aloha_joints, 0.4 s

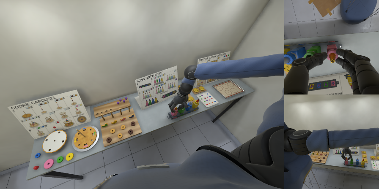R joints 85 68 -113 123 -66 -16 53, 534 -414 115, 0 1 -100, 4 100 1, 24, tips 0 -24 176, 15 23 177, -15 23 178. Torso joints 874. Base. Head -15 50. Camera 138 -21 885, 61 -16 -77, -26 -97 0
[1.486, 1.193, -1.979, 2.138, -1.155, -0.287, 0.926, 0.16, 0.000, -0.024, 0.176, 0.015, 0.023, 0.177, -0.015, 0.023, 0.178, 0.874, 0.000, 0.000, 0.000, -0.260, 0.874]

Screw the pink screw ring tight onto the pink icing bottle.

[1.472, 1.196, -1.959, 2.140, -1.167, -0.289, 1.528, 0.05, 0.000, -0.010, 0.171, 0.015, 0.013, 0.175, -0.015, 0.011, 0.174, 0.873, 0.000, 0.000, 0.000, -0.257, 0.874]
